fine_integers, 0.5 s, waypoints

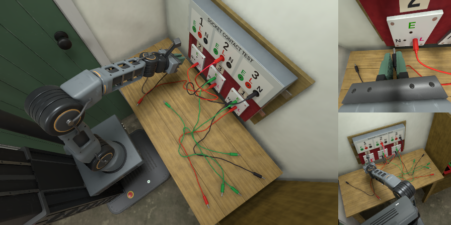R 575 133 931, 84 7 -54, 8 -100 0, 12. Base. Camera 294 -270 1541, 15 33 -93, 82 -56 -7
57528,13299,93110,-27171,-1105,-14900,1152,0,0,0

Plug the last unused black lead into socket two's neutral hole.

58792,10805,92081,-27337,699,-15886,47,0,0,0
